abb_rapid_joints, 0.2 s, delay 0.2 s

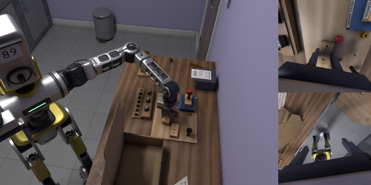R joints 162 19 -131 71 -28 108 -143, 374 -151 449, 0 0 -100, 0 -100 0, 110. L joints 112 85 -121 89 -88 81 -58, 380 517 37, 0 0 -100, 89 46 0, 35. Torso joints 379. Base. Camera 876 -105 1057, -52 45 -73, 66 75 0
T_ROB_R: MoveAbsJ [161.5,18.7,-131.4,70.7,-27.5,108.3,-143.5], vmax, fine, tool0;
T_ROB_R: g_MoveTo 110.0;
T_ROB_L: MoveAbsJ [112.2,84.8,-121.2,89.5,-87.9,81.0,-58.4], vmax, fine, tool0;
T_ROB_L: g_MoveTo 35.2;
Set_torso [379.3];
Set_base [0.0,0.0,0.0];

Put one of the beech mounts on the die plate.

T_ROB_R: MoveAbsJ [161.4,18.6,-131.4,70.6,-27.5,108.3,-143.5], vmax, fine, tool0;
T_ROB_L: MoveAbsJ [110.8,84.4,-121.7,89.1,-87.8,79.2,-58.5], vmax, fine, tool0;
T_ROB_L: g_MoveTo 25.2;
